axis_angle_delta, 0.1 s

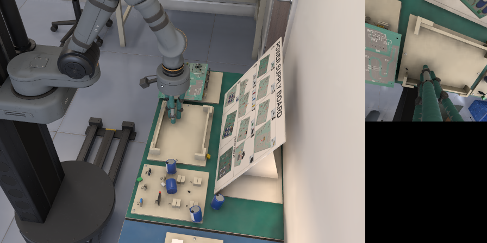R 489 39 819, 0 0 -100, 86 -51 0, 16. Base. Camera 655 -861 1775, -10 67 -73, 99 15 0

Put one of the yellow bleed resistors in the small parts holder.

position: 0.0 0.0 -0.1; rotation: 0.40 0.92 0.00 0.6
base: 0.0 0.0 0.0
